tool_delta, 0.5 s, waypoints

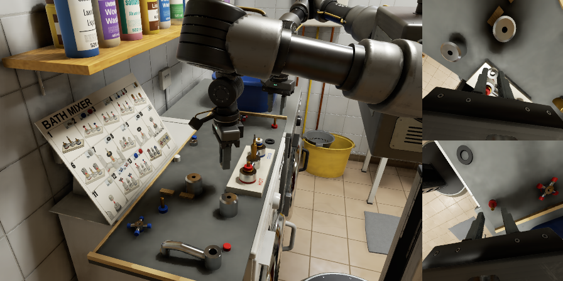R 247 470 1135, 0 100 -1, -84 0 54, 38. L 34 458 738, -1 100 0, -21 0 98, 22. Base. Camera 1407, 0 47 88, 100 1 0

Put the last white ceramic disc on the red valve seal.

R500500505500500500500 L433497480500499500493 B500500500
